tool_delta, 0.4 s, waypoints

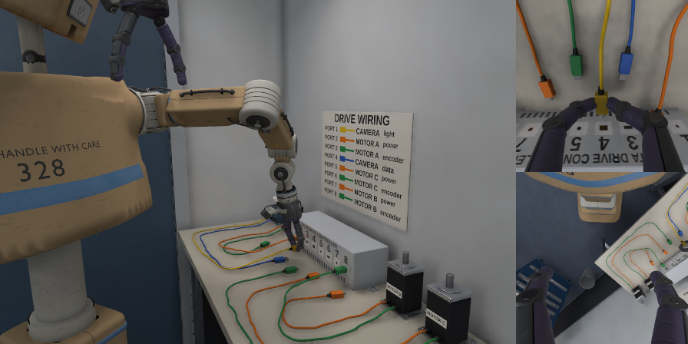R -171 -51 615, 5 100 -3, 46 0 89, 126, tips 0 -74 146, 0 74 147. L 104 417 1028, 16 98 6, -37 0 93, 9, tips 0 13 144, 0 -13 146. Base. Camera 1329, 0 18 98, 100 2 0

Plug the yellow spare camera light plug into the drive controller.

R500501500499500500500 L486582482500500501491t500463474i500551454 B500500500
